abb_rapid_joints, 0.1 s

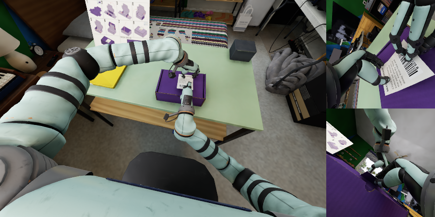R joints 23 12 -50 114 -49 -73 96, 489 -20 96, 87 5 -50, 50 -8 86, 0, tips 11 32 105, 17 42 105, 3 44 104. L joints 86 36 -72 84 93 -53 1, 570 -34 88, 21 1 -98, -24 97 -4, 34, tips 11 -16 104, 17 -62 106, 4 -62 106. Torso joints 201. Base. Head 10 52. Camera 152 14 502, 46 11 -88, 17 -98 -3
T_ROB_R: MoveAbsJ [22.6,12.3,-50.0,114.1,-48.5,-73.5,95.7], vmax, fine, tool0;
T_ROB_R: g_MoveTo 0.0;
T_ROB_R: Set_thumb [11.4,31.7,104.7];
T_ROB_R: Set_index [17.0,41.7,105.3];
T_ROB_R: Set_middle [3.1,44.2,103.7];
T_ROB_L: MoveAbsJ [85.8,36.2,-72.2,84.2,93.1,-52.9,1.0], vmax, fine, tool0;
T_ROB_L: g_MoveTo 33.7;
T_ROB_L: Set_thumb [10.7,-16.1,104.0];
T_ROB_L: Set_index [17.4,-62.2,105.6];
T_ROB_L: Set_middle [3.5,-62.4,105.5];
Set_torso [200.6];
Set_base [0.0,0.0,0.0];
Set_head [10.1,51.9];

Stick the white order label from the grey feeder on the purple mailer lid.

T_ROB_R: MoveAbsJ [22.5,12.2,-50.0,114.8,-48.1,-73.7,94.9], vmax, fine, tool0;
T_ROB_R: g_MoveTo 1.4;
T_ROB_R: Set_thumb [11.5,29.7,103.7];
T_ROB_R: Set_index [17.0,45.7,106.3];
T_ROB_R: Set_middle [3.1,47.2,103.7];
T_ROB_L: MoveAbsJ [84.4,36.0,-72.0,83.6,92.5,-51.4,-0.6], vmax, fine, tool0;
T_ROB_L: g_MoveTo 33.4;
T_ROB_L: Set_thumb [16.2,-16.1,104.9];
T_ROB_L: Set_index [17.4,-62.4,105.6];
T_ROB_L: Set_middle [3.5,-62.0,105.2];
Set_torso [199.7];
